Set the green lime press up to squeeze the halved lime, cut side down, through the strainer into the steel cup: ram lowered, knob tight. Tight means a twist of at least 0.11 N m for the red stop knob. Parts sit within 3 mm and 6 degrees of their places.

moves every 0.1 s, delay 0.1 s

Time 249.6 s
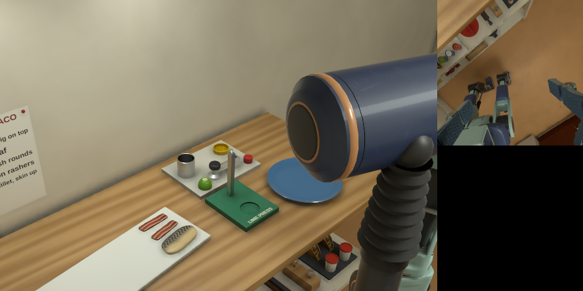C533 R611693474500600501594500533138e578583402

hold
B502498500
B507494500
B513488500
B520482500
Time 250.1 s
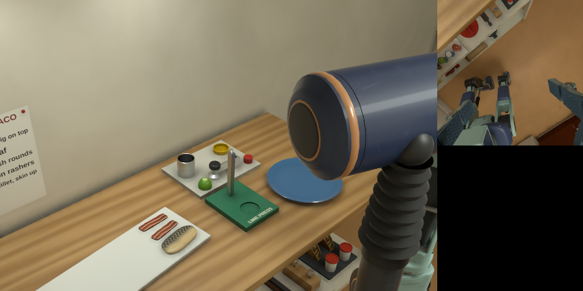C533 R612693478500600501594500533138e580583406

B526477500
B532472500
B535469500
B538466500
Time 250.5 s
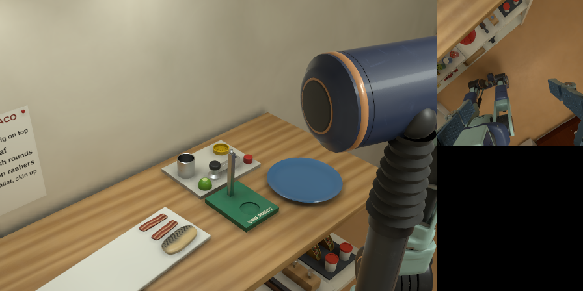C533 R619693494500600501594500533138e587583422

B539466500
B540465500
B540465500
B537467500
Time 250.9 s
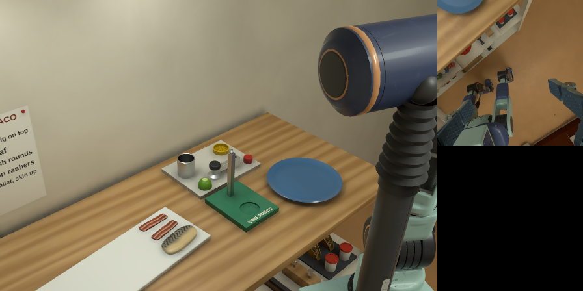C533 R628693515500600501594500533138e595583443

B534470500
B529474500
B525478500
B518484500
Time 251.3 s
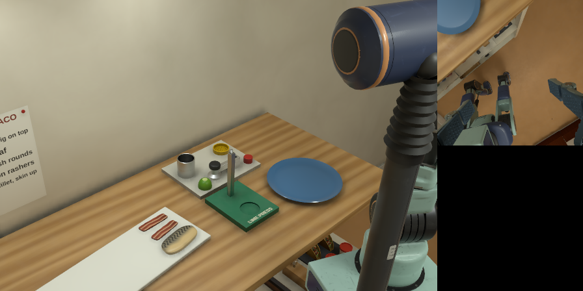C533 R635693533500600501594500533138e602583460

B512489500
hold
hold
hold
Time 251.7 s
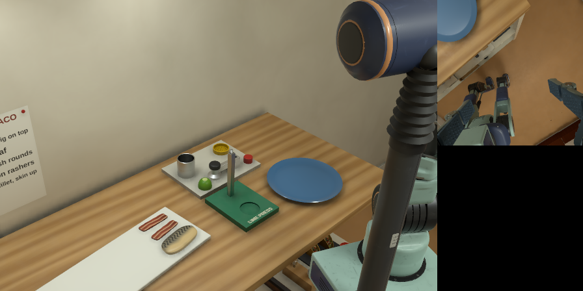C533 R636693536500600501594500533138e604583464

hold
hold
hold
hold
R492500503
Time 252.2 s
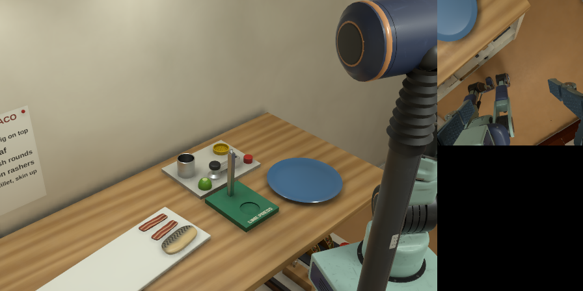C533 R636693535500600501594500533138e604583463

R481500507
R468501512501499500500
R458501517501498501500
R452501519501497501500
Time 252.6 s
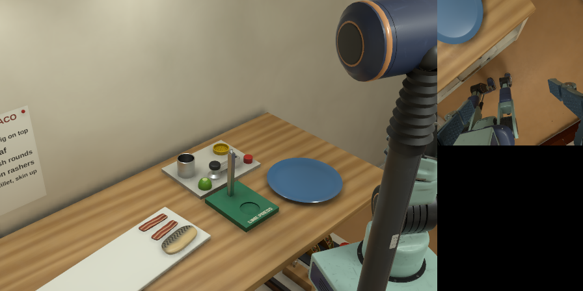C533 R626693539500600502594500534138e603583464

R451501520502497502500
R450501520502497502500
R450501520502496502500
R450501520502496502500
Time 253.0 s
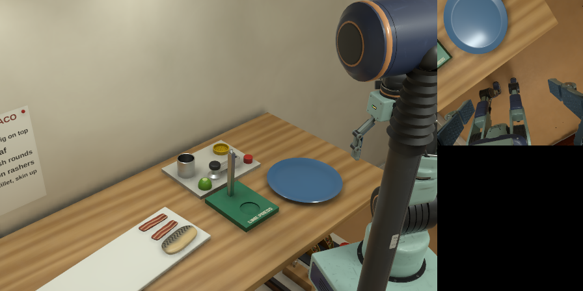C533 R604693548498600503592500538138e600583468

R450501519503497503500
R450502520503496503500
R450501520503496502460
R450501520502496502460
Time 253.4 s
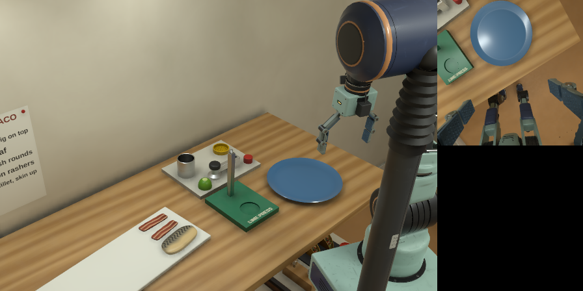C533 R579694557496600507590501544138e596584476

R450502520502496503460
R450503520503496503460
R450503520504496502461
R450503520503496502500
